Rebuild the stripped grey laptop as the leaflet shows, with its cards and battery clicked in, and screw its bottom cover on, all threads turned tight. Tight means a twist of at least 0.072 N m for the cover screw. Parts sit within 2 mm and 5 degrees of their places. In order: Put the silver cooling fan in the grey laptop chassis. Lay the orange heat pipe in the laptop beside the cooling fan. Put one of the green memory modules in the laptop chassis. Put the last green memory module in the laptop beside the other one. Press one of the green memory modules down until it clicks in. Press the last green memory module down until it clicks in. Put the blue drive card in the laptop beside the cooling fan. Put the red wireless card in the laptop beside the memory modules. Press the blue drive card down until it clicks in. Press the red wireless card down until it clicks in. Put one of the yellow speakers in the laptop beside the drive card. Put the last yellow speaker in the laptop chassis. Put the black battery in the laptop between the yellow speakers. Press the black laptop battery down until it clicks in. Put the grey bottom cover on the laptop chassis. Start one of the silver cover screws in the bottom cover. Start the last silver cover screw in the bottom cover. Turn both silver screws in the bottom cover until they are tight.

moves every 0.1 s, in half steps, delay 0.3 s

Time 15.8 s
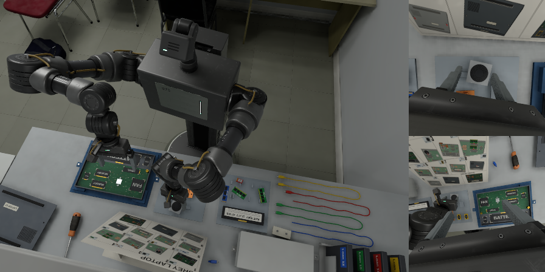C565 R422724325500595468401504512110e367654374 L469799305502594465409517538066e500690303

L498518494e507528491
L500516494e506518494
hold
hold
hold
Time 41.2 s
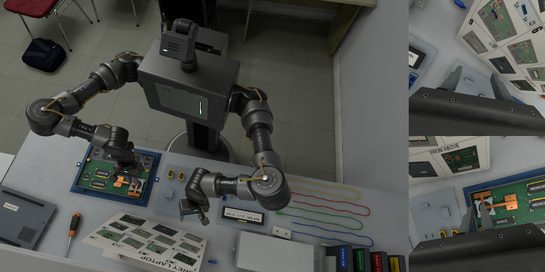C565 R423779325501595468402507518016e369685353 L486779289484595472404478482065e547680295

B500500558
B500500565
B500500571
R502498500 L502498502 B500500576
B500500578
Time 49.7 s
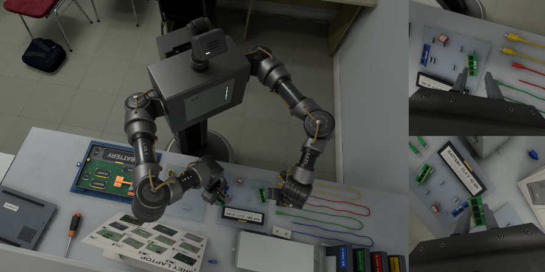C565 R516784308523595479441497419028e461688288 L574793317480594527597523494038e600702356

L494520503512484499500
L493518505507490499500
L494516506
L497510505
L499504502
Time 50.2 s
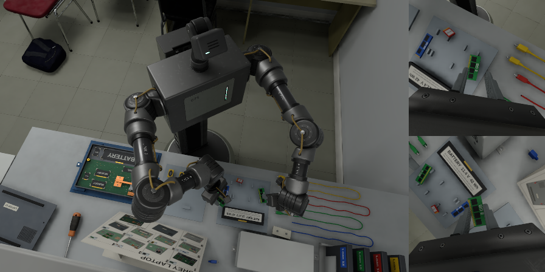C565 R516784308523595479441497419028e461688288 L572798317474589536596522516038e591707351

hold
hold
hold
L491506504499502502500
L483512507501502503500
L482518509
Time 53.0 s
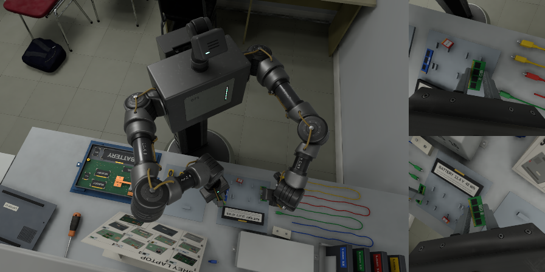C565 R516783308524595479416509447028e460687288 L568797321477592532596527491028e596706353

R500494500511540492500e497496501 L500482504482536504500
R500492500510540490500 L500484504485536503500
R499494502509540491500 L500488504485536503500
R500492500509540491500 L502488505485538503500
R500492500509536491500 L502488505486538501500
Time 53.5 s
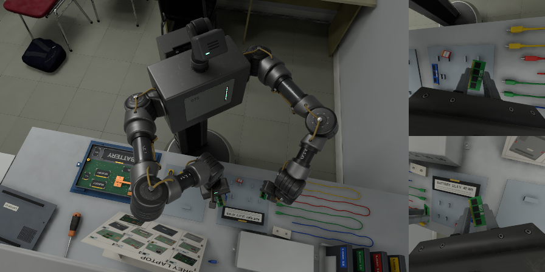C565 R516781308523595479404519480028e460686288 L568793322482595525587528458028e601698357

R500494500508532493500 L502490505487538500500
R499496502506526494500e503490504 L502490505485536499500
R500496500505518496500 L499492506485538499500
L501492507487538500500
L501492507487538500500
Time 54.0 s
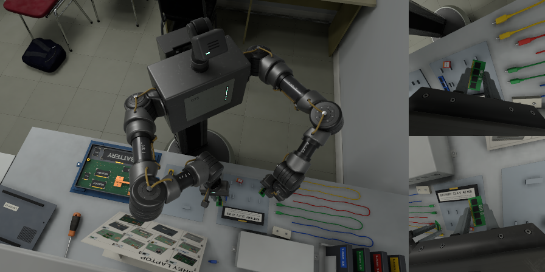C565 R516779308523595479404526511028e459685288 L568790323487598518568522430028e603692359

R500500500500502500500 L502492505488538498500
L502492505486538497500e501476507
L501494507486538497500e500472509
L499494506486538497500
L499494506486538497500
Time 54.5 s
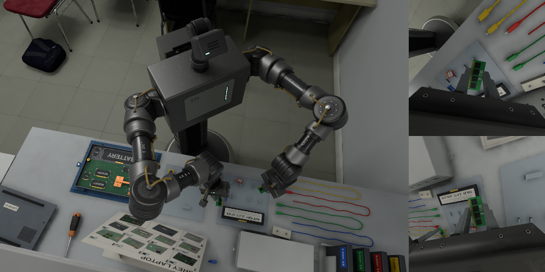C565 R516779308523595479406527518028e459684288 L569788324493599509541511410028e605688362

L501492507488538496500
L501492507488538496500
L501494507488538496500
L498494508487538495500
L498492508487536495500
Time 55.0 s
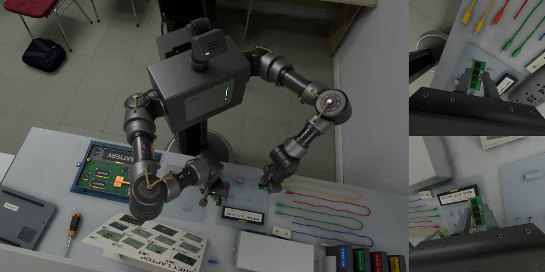C565 R516779308523595479406527518028e459684288 L569787326497600499510499400028e606682364

L498492508487538495500
L500492509489538494500
L501492512490538493500
L501490512489536492500
L498490512489538492500
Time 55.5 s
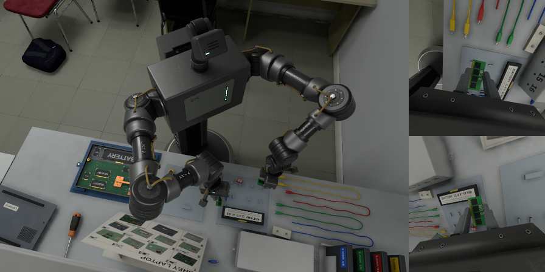C565 R516779308523595479406527518028e459684288 L568785328499599489477489403028e607679366

L498490512489538492500e515502510
L500490513491538491500e513502509
L500488513490536488500e505496507
L499488515491536486500e497486505
L498488517491536486500
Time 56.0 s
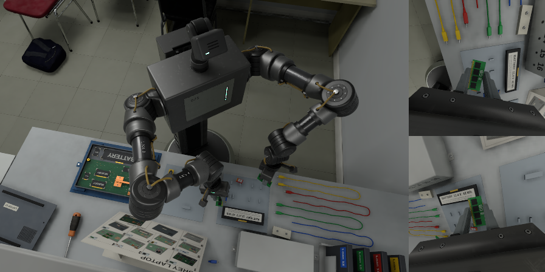C565 R516779308523595479406527518028e459684288 L568783331501598480446483417028e609676369

L499488515493534487500
L500490513492530489500
L500492509493524492500
L499494506497516494500
L500496504499508497500
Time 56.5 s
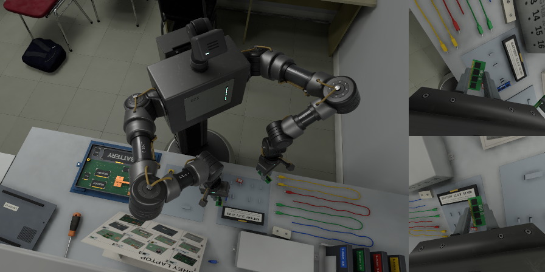C565 R516779308523595479406527518028e459684288 L568780334504596472422485439028e610674370

L499498502
hold
hold
hold
B500500498
B500500493
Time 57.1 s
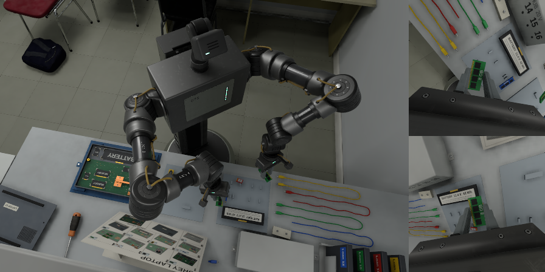C565 R516779308523595479406527518028e459684288 L568779336504595469416486447028e610673371

B500500485
B500500476
L498500499 B500500468
R496500500 B500500461
L498500499 B500500455
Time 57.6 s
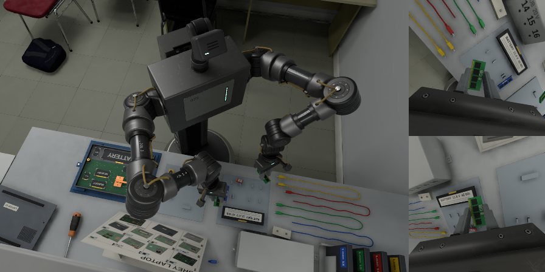C565 R513779308523595478406527521028e457684289 L565779333503595469415486450028e609673369

L498500499498502499500 B500500449
B500500442
R498500499 B500500437
B500500431
B500500427
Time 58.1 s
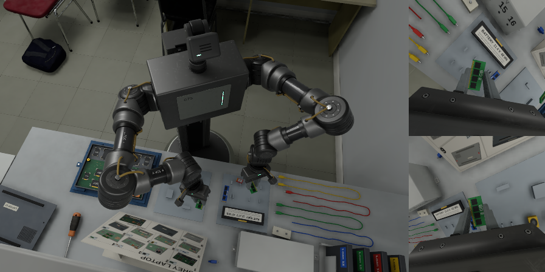C565 R493779305519595475411527536028e436684296 L549779321498595468407486465028e599673351

L498498502 B500500424
B500500422
B500500418
L498500500 B500500418
B500500418
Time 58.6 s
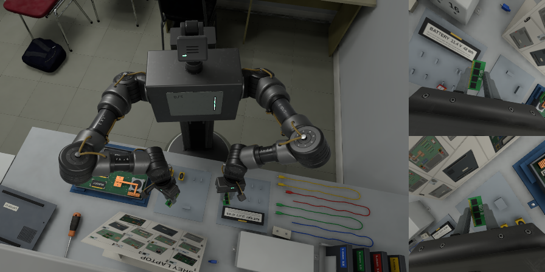C565 R461779308511595471424527559028e405684314 L519779309489595470401486491028e576673324

B500500417
B500500417
B500500421
B500500424
B500500426
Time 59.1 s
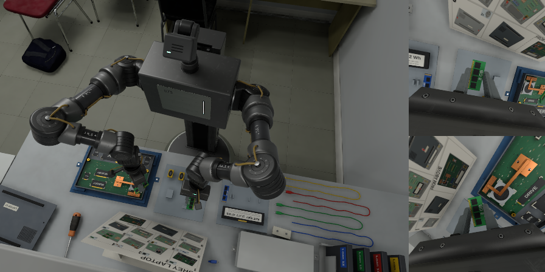C565 R427779322502595469446527580028e375684345 L482779305481595475404486523028e541673302

B500500430
B500500436
L503500501 B500500440
B500500447
B500500452
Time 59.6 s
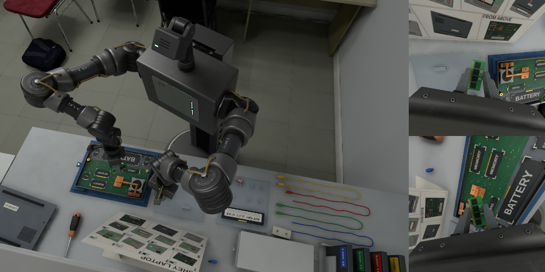C565 R401779344493595469470527591028e357684380 L449779311474595481414486548028e504673292

L502498499 B500500460
B500500467
R501500499 B500500475
L501500499 B500500482
R503500497 L504500499500498500500 B500500490
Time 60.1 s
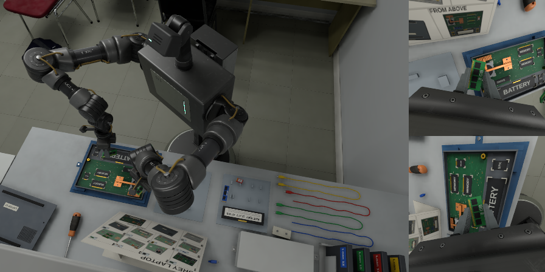C565 R388779361487595471487527595028e351684407 L430779320471595486424486563028e478673291

hold
hold
hold
hold
hold
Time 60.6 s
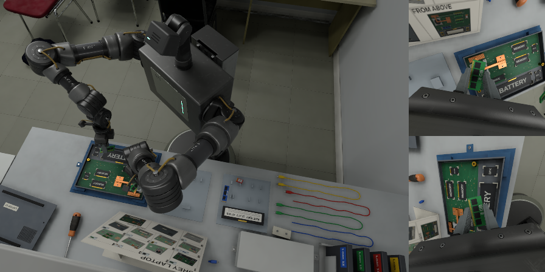C565 R385779365486595472492527596028e351684415 L425779323471595487426486566028e471673292

R494506489504504501500 L500492492496510499500
R489512473507508504500 L501482482493520496500
R481520454514514508500 L501474473491528495500
R476526441519518509500 L499472469489532495500
R472532434521522509500 L501472467487534493500
R472536437520522511500 L498470468487534493500
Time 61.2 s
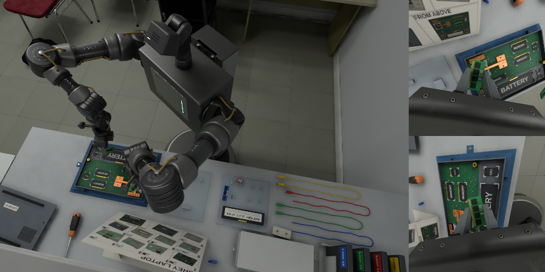C565 R384780363484595474494525597028e352685412 L426777322471595487431489571028e473672292

R475542448519520512500 L498470470487534493500
R479544461517518511500 L499470469489534495500
R485544475513514510500e547534448 L499470469489534495500e530478498
R488540486512512508500e542522459 L501470470489534495500
R491534492e536510468 L499472475489532495500
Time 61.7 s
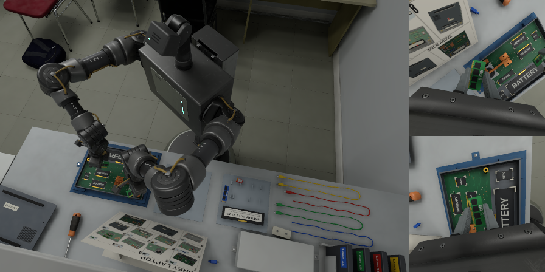C565 R378788348474596495509508599028e364691393 L425770314472595485453500588028e480667290

R494526497503504503500 L499476477489526495500
R499520499501502501500 L498482482491520497500
R499516501 L498488487494514497500
R500510500
L500496497
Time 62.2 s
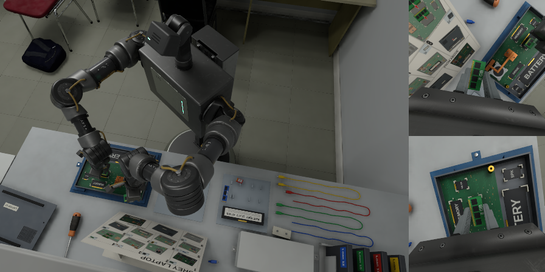C565 R375798344468595505518500598028e374696384 L425763307472595483479511597028e486663290

hold
hold
hold
R500500500 L500500500500502500500
R500504500
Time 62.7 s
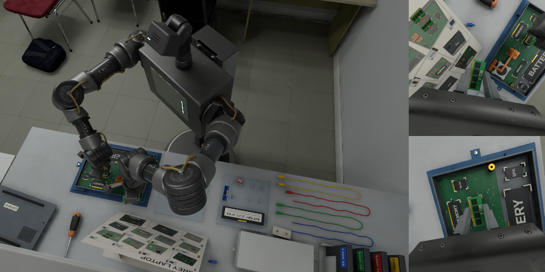C565 R375800344468595506518500598028e374698383 L425762305473595483485514598028e488662289

R500508500 L500500500500500500500
R500510500
R500510500
R500508500
R500508500
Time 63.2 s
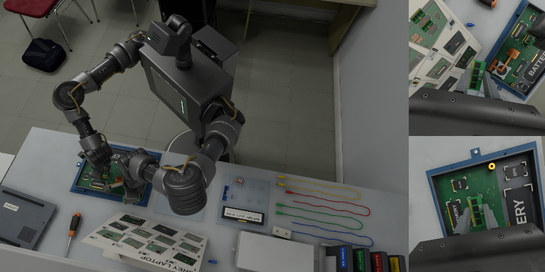C565 R375801344468595506518500598028e374699383 L425762305472595483486514598028e488662289

L501500501
hold
R500500500 L500500500
hold
hold
hold
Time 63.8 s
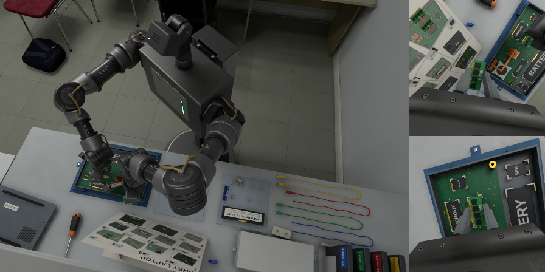C565 R375803344468595506518500598028e374700383 L425762305473595483486514598028e488662289

hold
hold
R500500500500500500510
R500500500500500500507
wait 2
R500498500
R499494501
R499490501
R497492503
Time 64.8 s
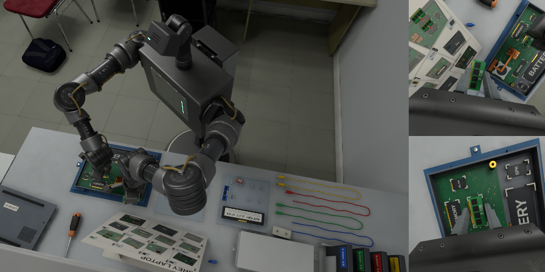C565 R375803344468595506518500598035e375700383 L425762305473595483486514598028e488662289

R496494502
hold
hold
R500500500500500500477
hold
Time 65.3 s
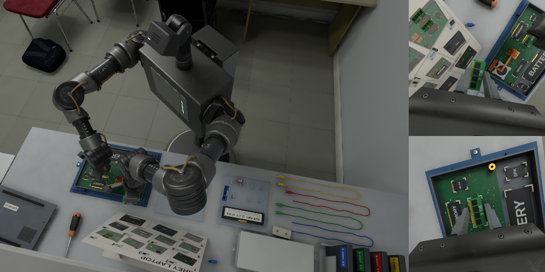C565 R374801345468595506518500598035e374699383 L425762305473595483486514598028e488662289

hold
hold
hold
R501502501
R501506501
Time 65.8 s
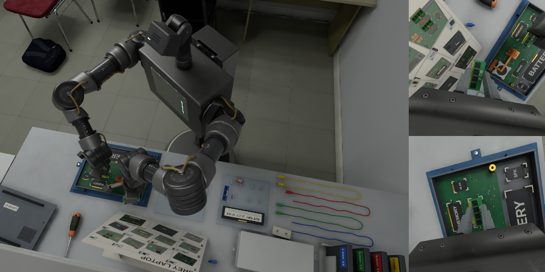C565 R374801344468595506518500598013e374699383 L425762305473595483486514598028e488662289

R500510500
R500510500
R500512500
R500516500
R500522500
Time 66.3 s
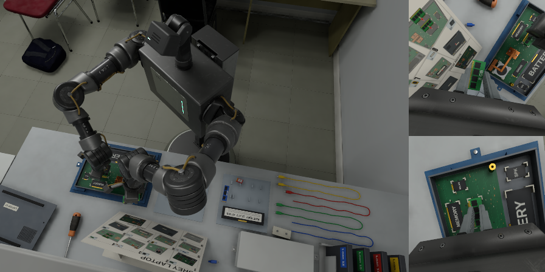C565 R374802345468595506518500598012e374700383 L425762305472595483486514598028e488662289

R500526500
R500530500
R500534500
R500536500
hold
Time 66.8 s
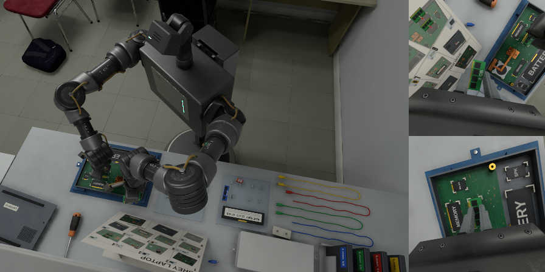C565 R374802345467594506518500598012e374700383 L426761305472595483486514598028e488662289

R500536500
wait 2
R500520500 L480506503501502499500
R500502500 L462512511503506500500
R499480501498498496500 L440520523503508500500
R497454506493498496500 L429526534504512501500
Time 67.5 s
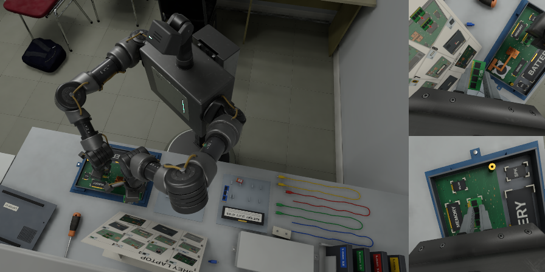C565 R374802345467594506518500598012e374701383 L426761305472594483486514598028e487662289

R495426520484496493500 L419530544504514501500
R492414537479494491500e435424579 L412536549504516501500e423536529
R486422553476492488500e426428601 L406544549506516503500e421542530
R482436563477492489500 L408552547506518503500
R482450563479492491500 L410558544509518503500
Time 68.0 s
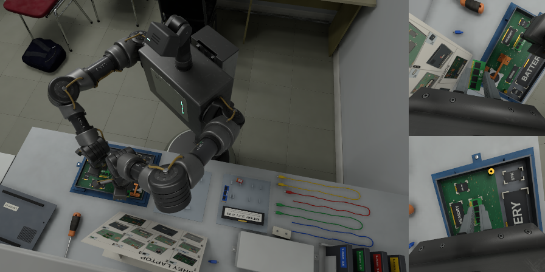C565 R374795346470595501517504598012e369694388 L412767311471595488494511599028e476667292

R486458555481494491500 L415560543509516503500
R488466547486496492500 L424558539509514503500
R490474540489496495500 L433558535506514503500
R492482528491496497500 L443556528506512503500
R495488520494498497500 L454552522504508501500
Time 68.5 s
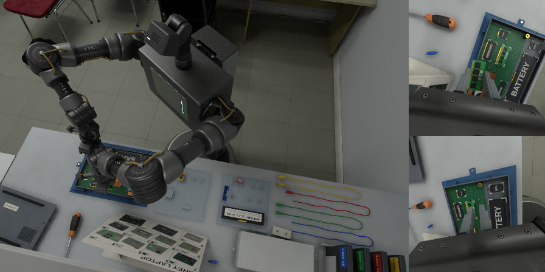C565 R370779360478596481512522597012e352681413 L389779323469595498508505600028e457680300

R499492510 L464546515503506503500
L472542512501504501500
L483534509
L490528504500502500500
L496522502
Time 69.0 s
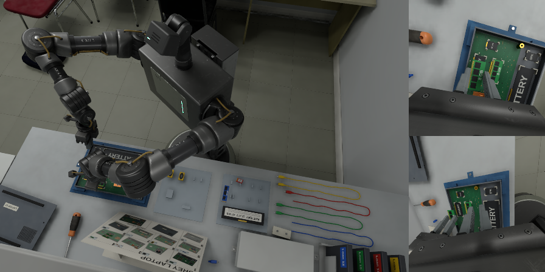C565 R368774366482595473510529595012e347679426 L375793330468595505517501599028e447694306

L499518501
hold
hold
hold
hold
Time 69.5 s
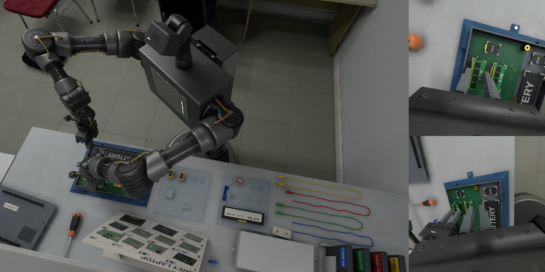C565 R368774366482595474510528595012e347679426 L373800331468595506518500598028e444700309

hold
L500502500
L500508500501500501500
L500512500
L500510500
R500500500 L500508500
L500508503
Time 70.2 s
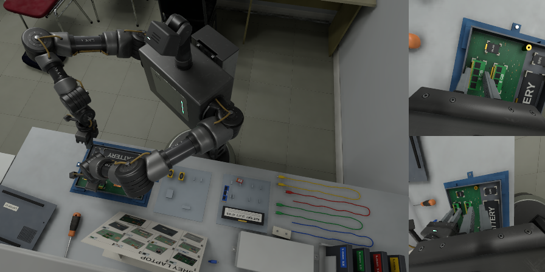C565 R368774367482595474510528595012e347679426 L372801331468595506518500598028e444701309

L501506501
hold
hold
L500500500
hold
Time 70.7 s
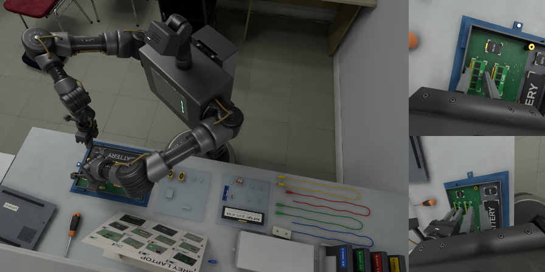C565 R368774366482595474510528595012e347679426 L372803331468594506518500598028e444703309

hold
L500500500500500500510
L500500500500500500507
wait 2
L500496500
L500490500
L499488501e499486504
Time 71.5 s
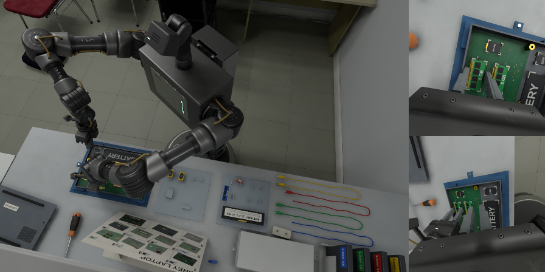C565 R368774366482595474510528595012e347679426 L372803331468594506518500598035e444703309

L496492502
L493498502
hold
hold
hold
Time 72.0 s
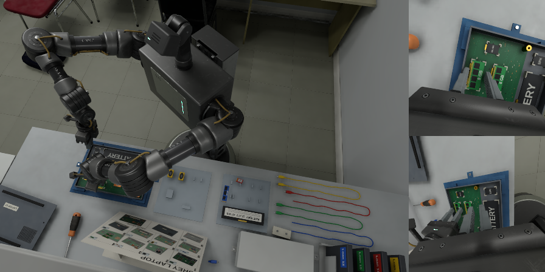C565 R368774366482595474510528595012e347679426 L372801331468594506518500598035e444701309

L500498500500500500477
hold
hold
hold
L501502499
L501506499
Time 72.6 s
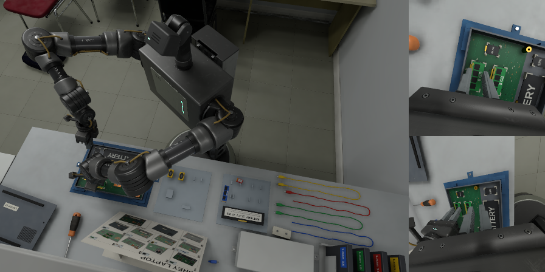C565 R368774366482595474510528595012e347679426 L371801331468594506518500598017e443701310

L501508501
L501510501
L500510500
L500516500
L500520500
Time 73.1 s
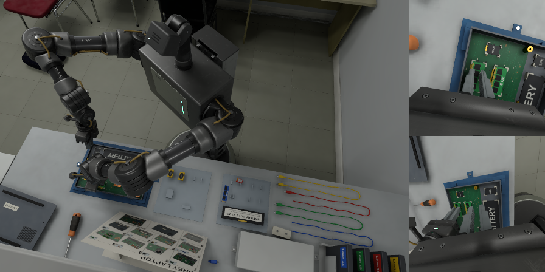C565 R368774366482595474510528595012e347679426 L371802331468594506518500598012e443702310

L500526500
L500530500
L500534500
L500536500500500497500
L500536500
